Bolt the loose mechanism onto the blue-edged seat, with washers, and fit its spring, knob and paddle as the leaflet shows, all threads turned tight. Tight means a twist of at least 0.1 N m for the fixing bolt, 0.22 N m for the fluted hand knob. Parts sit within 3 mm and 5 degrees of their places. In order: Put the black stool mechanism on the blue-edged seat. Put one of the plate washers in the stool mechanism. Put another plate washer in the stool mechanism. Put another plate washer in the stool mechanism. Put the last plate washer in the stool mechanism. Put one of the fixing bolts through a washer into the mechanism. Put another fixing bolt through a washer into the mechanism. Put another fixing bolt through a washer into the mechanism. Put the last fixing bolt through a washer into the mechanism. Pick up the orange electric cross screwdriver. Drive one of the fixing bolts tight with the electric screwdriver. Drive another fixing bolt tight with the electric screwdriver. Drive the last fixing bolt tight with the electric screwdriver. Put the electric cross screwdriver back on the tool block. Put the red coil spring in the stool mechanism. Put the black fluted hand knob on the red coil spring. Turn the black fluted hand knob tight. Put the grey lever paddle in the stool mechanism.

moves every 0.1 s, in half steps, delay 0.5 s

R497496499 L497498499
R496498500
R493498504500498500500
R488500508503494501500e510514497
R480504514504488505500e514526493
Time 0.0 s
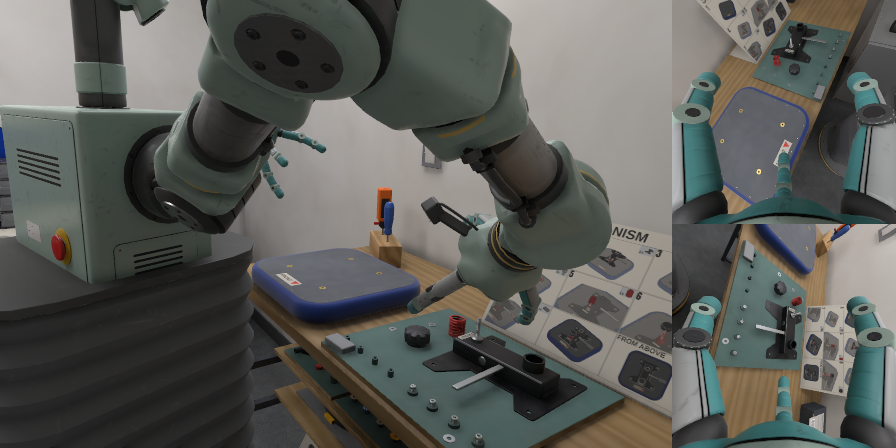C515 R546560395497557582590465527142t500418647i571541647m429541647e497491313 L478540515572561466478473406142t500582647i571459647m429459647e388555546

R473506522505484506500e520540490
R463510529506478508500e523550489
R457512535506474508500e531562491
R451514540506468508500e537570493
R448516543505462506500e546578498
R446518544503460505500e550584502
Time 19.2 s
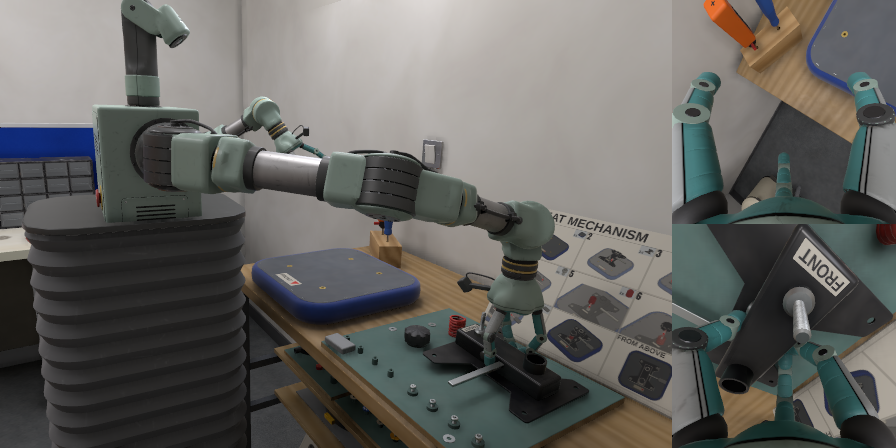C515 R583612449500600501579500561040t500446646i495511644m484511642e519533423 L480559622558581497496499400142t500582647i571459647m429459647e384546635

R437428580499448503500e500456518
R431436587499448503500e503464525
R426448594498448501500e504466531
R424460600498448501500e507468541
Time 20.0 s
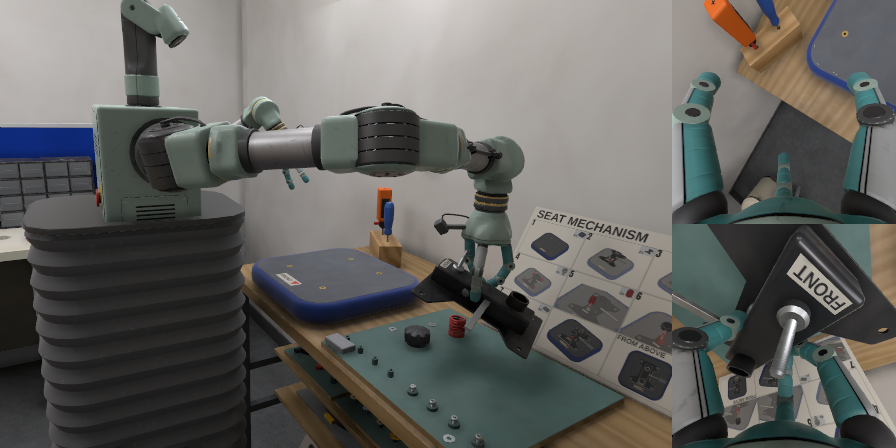C515 R571587466498600501539499592040t500447646i494512644m485511642e517517420 L479559623559581497496499400142t500582647i571459647m429459647e383546635

R426496603497448499500e513490576
R427498601497448499500e511492577
R426500599497450499500e509496578
R425502597499450498500e508498581
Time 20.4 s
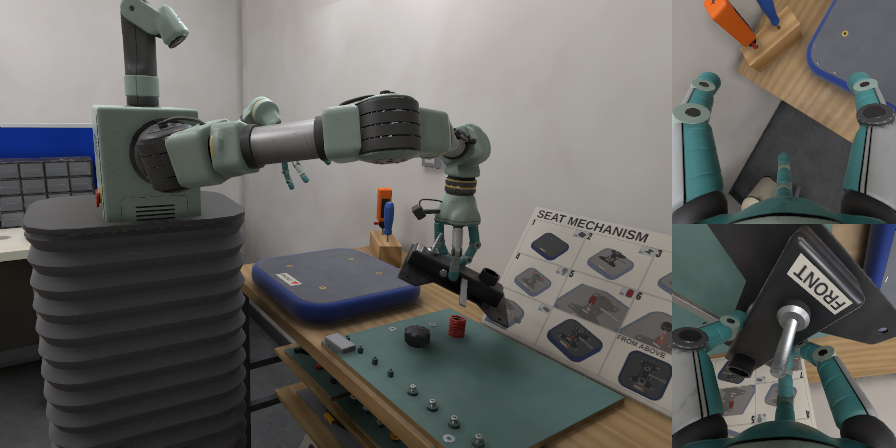C515 R560583482498600500513500599040t500447646i494512644m485511642e518513426 L479559623559581497496499400142t500582647i571459647m429459647e383546635

R424504595500450500500e507500581
R427504592500452500500e504500585
R434504584500456500500e501502575
R443502570502464499500e500502567
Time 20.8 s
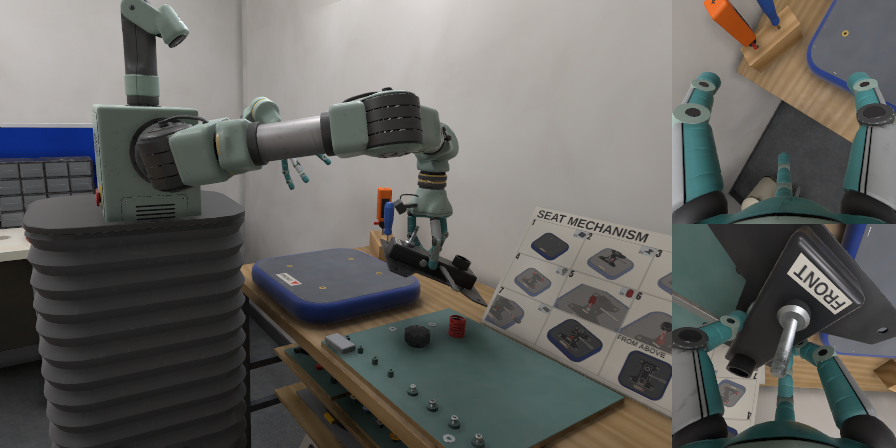C515 R550583498499600499485501599040t500447646i494512644m485511642e520512435 L479560623559581497496499400142t500582647i571459647m429459647e383546635

R460498546500476500500e499502547
Re499500530
R489492505499494498500
hold
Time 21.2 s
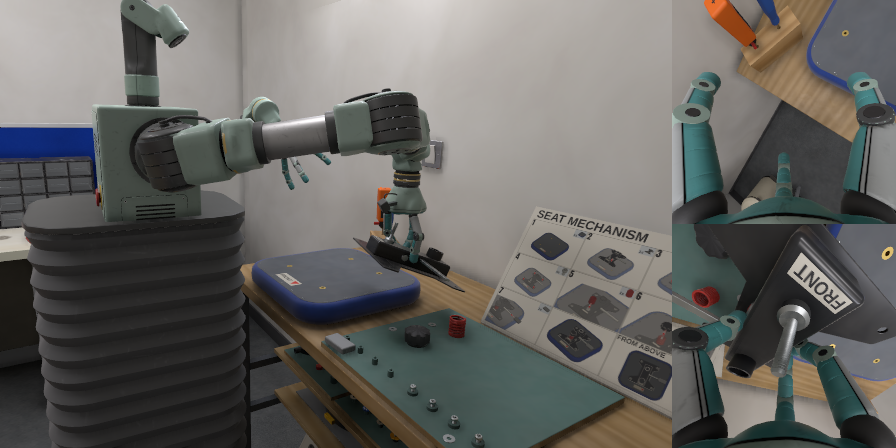C515 R539585513499600498460501592040t500447646i494512644m485511642e521512446 L479560623559581497496499400142t500582647i571459647m429459647e383546635

hold
hold
hold
R497488499
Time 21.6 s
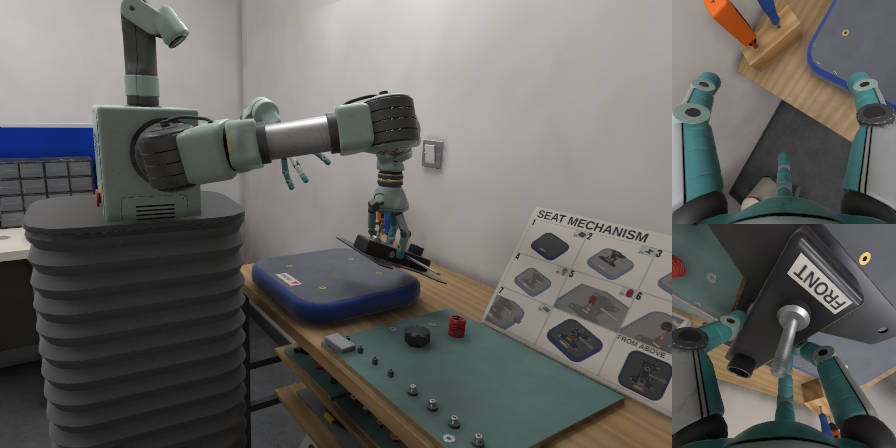C515 R532587522498600499446500584040t500447646i494512644m485511642e521512454 L479560623559581497496499400142t500582647i571459647m429459647e383546635

R499488498
hold
R500488496
R498488496498500496500
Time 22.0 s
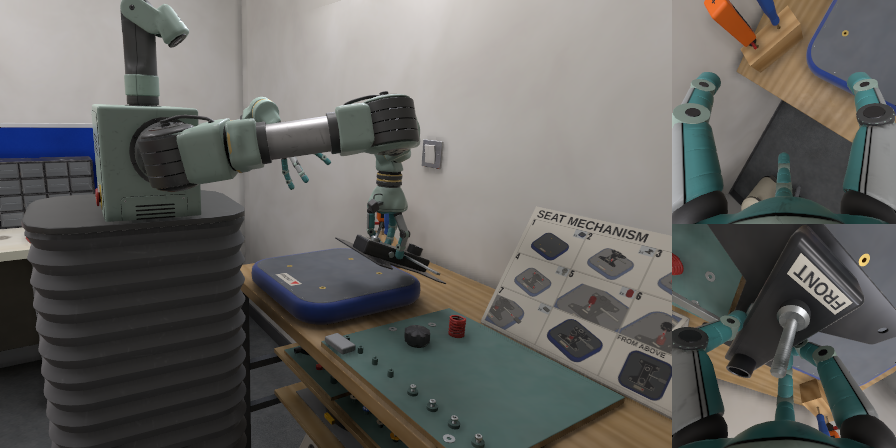C515 R532587522499600499445500583040t500447646i494512644m485511642e521513454 L479560623559581497496499400142t500582647i571459647m429459647e383546635

hold
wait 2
R474492519499498498500
R451494542499496498500
R429496564499494498500
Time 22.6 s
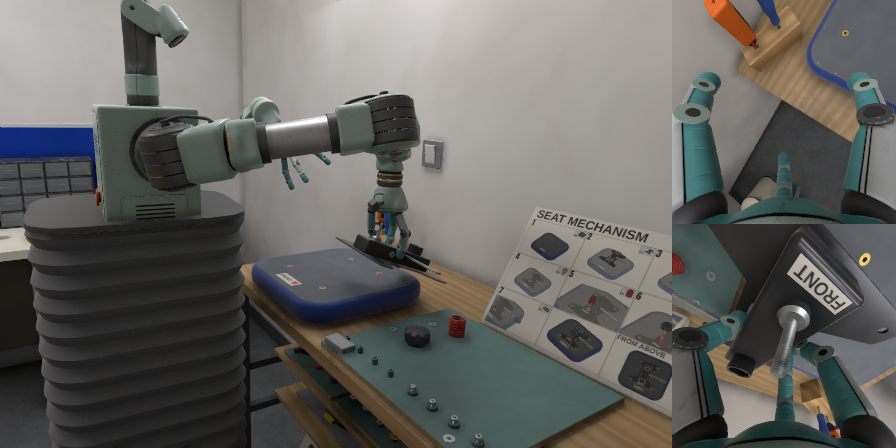C515 R532587522499600499445501583040t500447646i494512644m485511642e521512454 L479560623559581497496499400142t500582647i571459647m429459647e383546635

R419496575499492498500e490502583
R414496578i474469464m525482481e486502589
R414498578499492498500e482502591
R415498577499494498500e480504590
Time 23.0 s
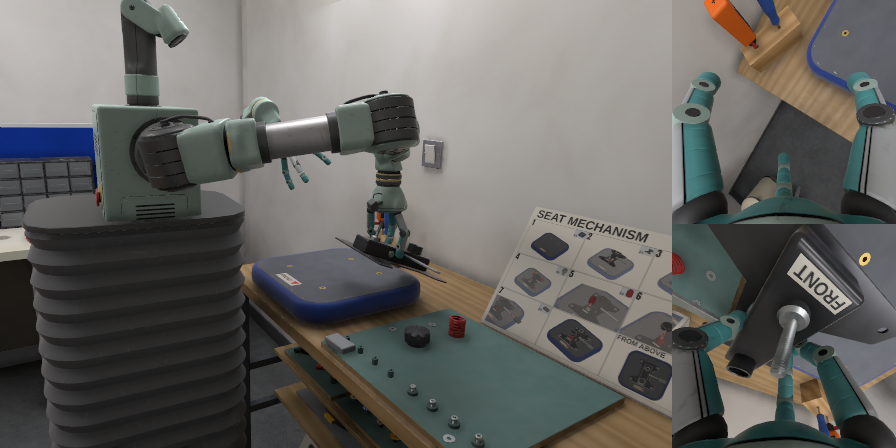C515 R531587523499600499445501583040t500447646i494511644m485511642e521512454 L479560623559581497496499400142t500582647i571459647m429459647e383546635

R417496576499492498500e476506592
R420498573e473504589
R425500566499494498500e472506583
R441506551e476510565
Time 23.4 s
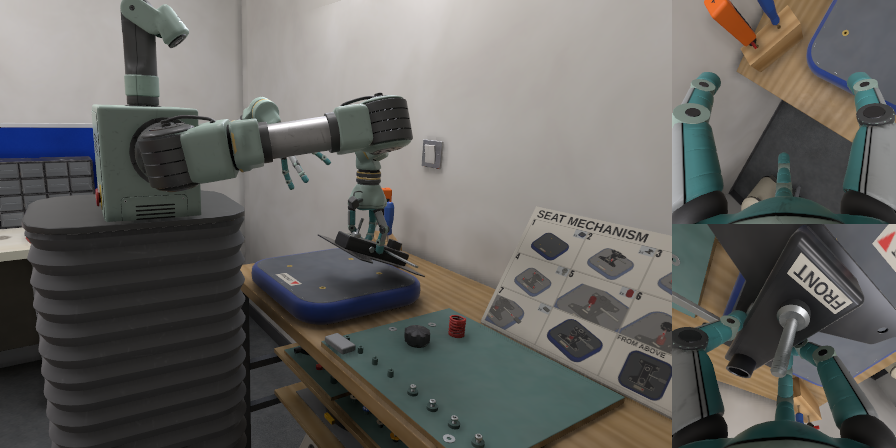C515 R519588534500600498442501581040t500447646i494511644m485511642e520513465 L479560623559581497496499400142t500582647i571459647m429459647e383546635

R457512535500496500500e484518548
R475520517e490518529
R484524503e495520518
R488524495e498518510
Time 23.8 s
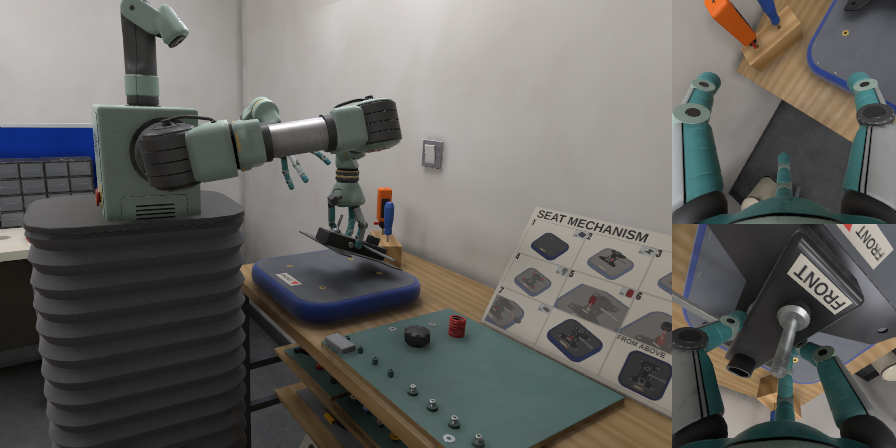C515 R507589546500600498439501579040t500447646i494511644m485511642e517514478 L479560623559581497496499400142t500582647i571459647m429459647e383546635

R487522491e499516507
R485518492e499516507
R485520492e499518507
R485520492e499520507
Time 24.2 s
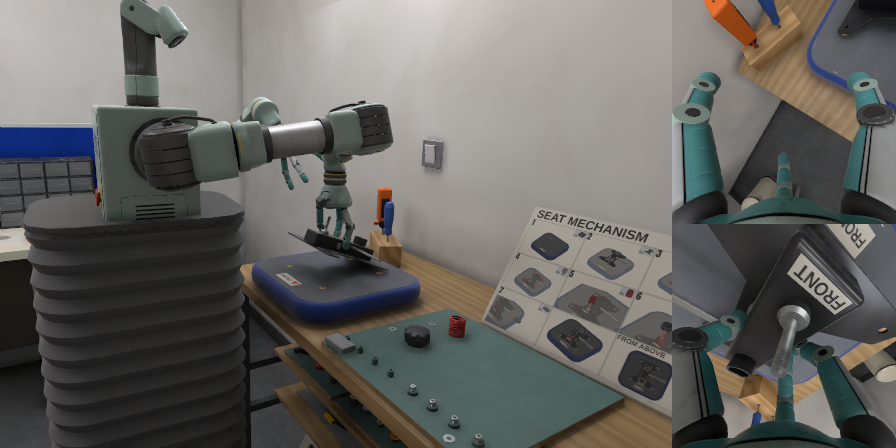C515 R500593553499600498437501578040t500447646i494511644m485511642e515516486 L479560623559581497496499400142t500582647i571459647m429459647e384546635

R487520491e499520507
R489520492e498514505
R490518494e498514505
R492516493e497512508
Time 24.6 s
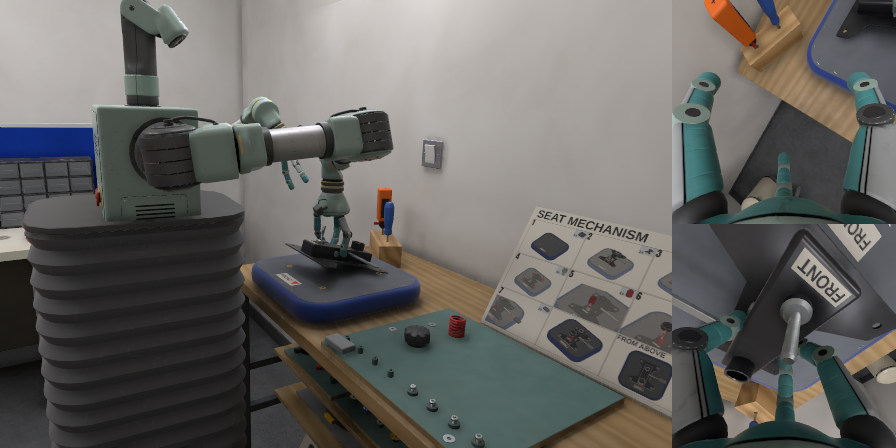C515 R499597552500600498437501578040t500447646i495511644m485511642e515519486 L479560623559581497496499400142t500582647i571459647m429459647e384546635

R493510495e498510505
R496504495e497508508
Re498508505
Re498504505
